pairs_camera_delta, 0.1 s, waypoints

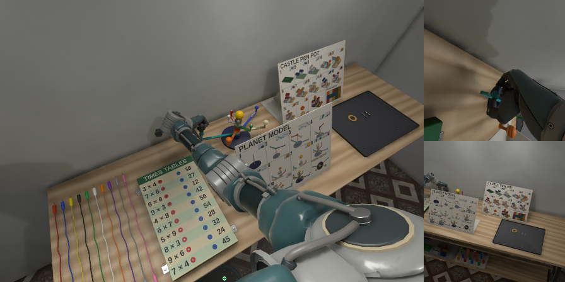R -37 -25 907, 54 58 62, 8 -76 64, 8, tips 18 30 106, 18 62 108, 7 44 69, -10 41 61, -21 40 55. Base. Head -26 54. Camera 790, 0 -58 -81

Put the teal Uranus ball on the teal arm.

position x=+0 y=+2 z=+1 rotation rx=+0.8 ry=+0.2 rz=-0.1 grip=-2 thumb thumb_x=+0 thumb_y=+1 thumb_z=-1 index index_x=+0 index_y=-2 index_z=-1 middle middle_x=+0 middle_y=+0 middle_z=+0 ring ring_x=+0 ring_y=+0 ring_z=+0 little little_x=+0 little_y=+0 little_z=+0 | base forward=+0 left=-1 turn_left=+0.0 | head pan=+0.9 tilt=+0.1
